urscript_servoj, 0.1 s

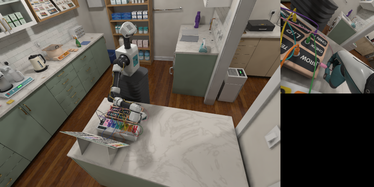R joints 23 52 81 88 -112 -92, 386 -455 912, 0 0 -100, -14 99 0, 0, tips 17 40 105, 19 56 108, 6 45 63, -10 43 56, -22 42 51. Torso joints 366. Base. Camera 834 -1008 1898, -44 59 -68, 84 53 -9
servoj([0.4073, 0.9112, 1.4186, 1.5431, -1.9606, -1.6092])
rq_move(255)
set_thumb([0.017, 0.040, 0.105])
set_index([0.019, 0.056, 0.108])
set_middle([0.006, 0.045, 0.063])
set_ring([-0.010, 0.043, 0.056])
set_little([-0.022, 0.042, 0.051])
set_torso([0.366])
set_base([0.000, 0.000, 0.0000])

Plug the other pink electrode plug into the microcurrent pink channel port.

servoj([0.4111, 0.9307, 1.4391, 1.5716, -1.9666, -1.5848])
set_thumb([0.018, 0.043, 0.104])
set_index([0.020, 0.052, 0.106])
set_ring([-0.011, 0.043, 0.056])
set_little([-0.021, 0.041, 0.052])
set_base([0.000, 0.000, 0.0003])
